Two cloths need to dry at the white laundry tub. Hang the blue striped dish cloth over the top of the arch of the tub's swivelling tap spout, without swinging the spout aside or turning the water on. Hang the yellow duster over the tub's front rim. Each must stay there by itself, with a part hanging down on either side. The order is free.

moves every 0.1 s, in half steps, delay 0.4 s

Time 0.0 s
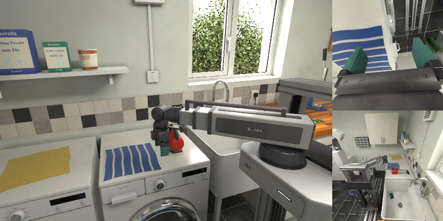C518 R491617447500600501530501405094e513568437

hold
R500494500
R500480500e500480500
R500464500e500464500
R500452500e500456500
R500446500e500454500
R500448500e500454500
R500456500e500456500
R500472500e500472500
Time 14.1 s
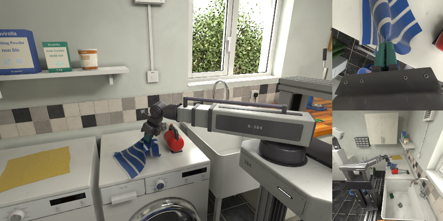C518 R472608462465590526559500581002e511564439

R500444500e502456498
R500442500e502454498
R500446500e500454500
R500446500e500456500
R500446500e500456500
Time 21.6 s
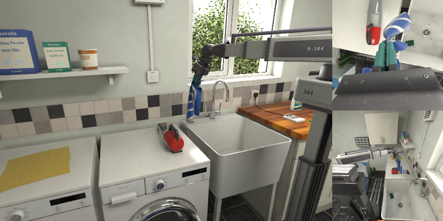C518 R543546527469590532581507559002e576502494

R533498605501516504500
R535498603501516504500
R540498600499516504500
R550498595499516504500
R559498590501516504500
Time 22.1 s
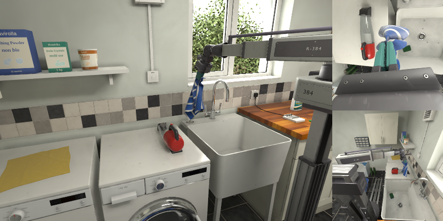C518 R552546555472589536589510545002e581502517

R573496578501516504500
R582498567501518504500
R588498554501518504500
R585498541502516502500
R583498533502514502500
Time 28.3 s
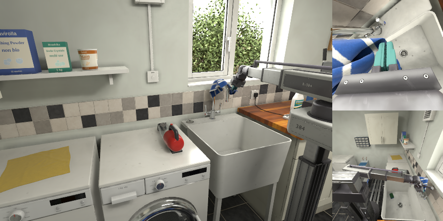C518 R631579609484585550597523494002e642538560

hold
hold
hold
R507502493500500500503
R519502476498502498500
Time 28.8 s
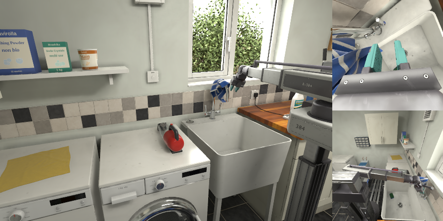C518 R631579609484585550597523493032e642538560

R532502458499504496508
R540504439497504496500
R544506425497504496513
R543506419495504493500
R537506414495504493506
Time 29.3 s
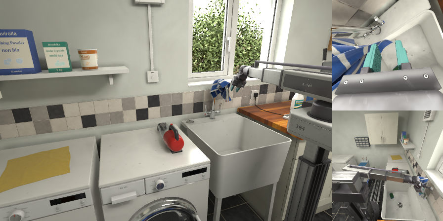C518 R632580607484585550597522493032e643538558

R532506409495502493500
R530504409495502493506
R528504409495502493500
R526504411495502493505
R525504418495502493500
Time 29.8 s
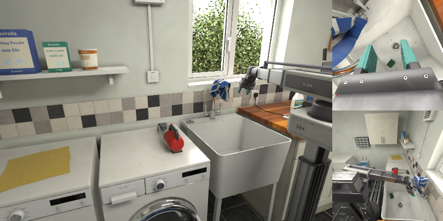C518 R643581587490587547598517489053e650538540

R521504434495502495500
R515504449494502497500
R509502465496502498500
R504500484
R502500496500500500503
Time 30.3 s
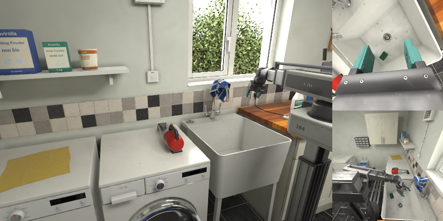C518 R650582564496590544598511486064e654538517

R500500502
hold
hold
hold
hold
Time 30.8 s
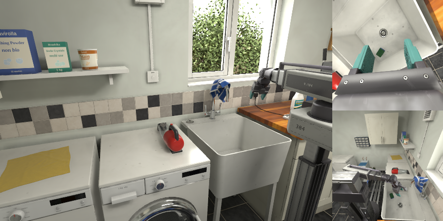C518 R652582556498591542598509485064e655538510

hold
hold
hold
hold
hold
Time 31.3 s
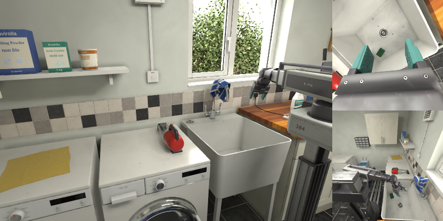C518 R652582556498591542598509485067e655538511

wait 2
B503501500
B510501500
B520500500
B531500500
B541500500
B549500500
B556500500
B560501500
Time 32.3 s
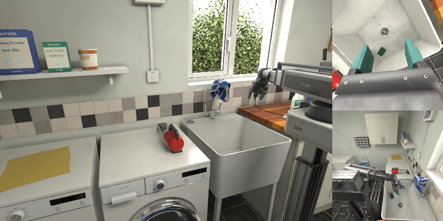C518 R647582554498591542598509485067e651538509

B564501500
B566500500
B568500500
B565500500
B562500500
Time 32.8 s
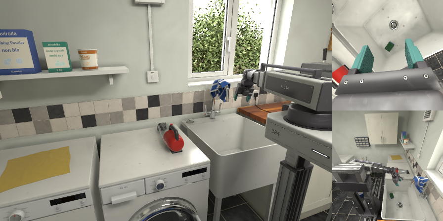C518 R619582545498591542598509485067e625538501

B557501500
B551501500
B543500500
B534500500
B524500500
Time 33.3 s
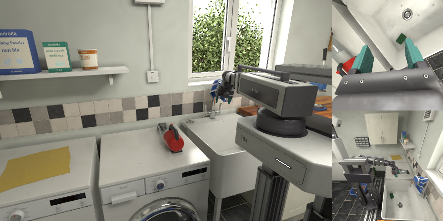C518 R585582534498591542598509485067e591538490

B513500500
hold
hold
R502500500
hold
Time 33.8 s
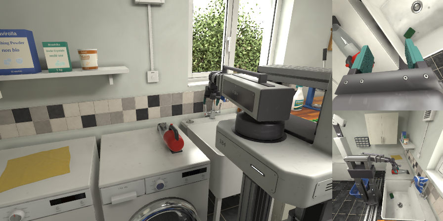C518 R567582528498590543599509485067e570538483

hold
R477500491500494500500
R450500483500490500500
R423500474500484498500
R407500468500480498500
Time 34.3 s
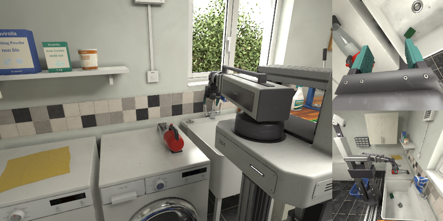C518 R567582528498591542598509485067e569538483

R398500465500476500500
R394500464500476500500
R390500462500476500500
R388500461500474500500
R388500461500474500500
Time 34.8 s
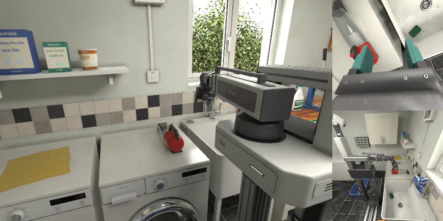C518 R549582522494591542600508498067e559538478

R390500462500474500500
R390500462500474500500
R390500462500474500500
R390500462500476500500
R388500461500476500500
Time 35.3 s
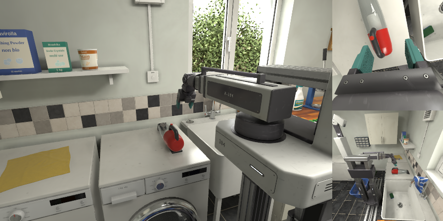C518 R521582513486591540598506520067e539538471

R388500461500476500500
R390500462500476500500
R390500462500476502500
R388500461500478502500
R390500462500478500500
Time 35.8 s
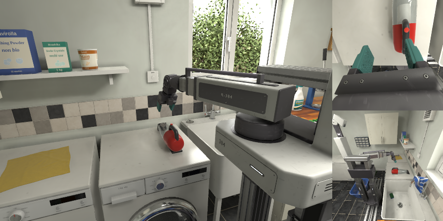C518 R492582502479591537591505541067e519538465

R390500464500480500500
R390500464500480500500
R388500461500480500500
R390500462500482500500
R390500462500482500500
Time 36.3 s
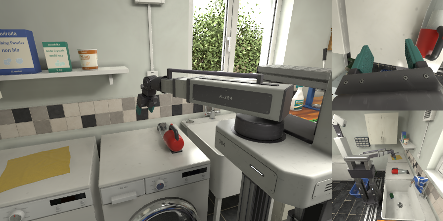C518 R463582492472591532581504559067e497538460

R390500462500484500500
R390500462500484500500
R390500464500484500500
R390500464500484500500
R390500464502486500500
